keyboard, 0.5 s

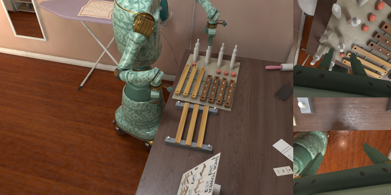R 17 1185 1176, 0 100 0, -8 0 -100, 110. L 405 1104 1679, 1 100 -1, -8 -1 -100, 45. Base. Camera 1305, -2 70 72, 100 3 0

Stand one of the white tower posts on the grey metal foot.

L> a2 f40 w1
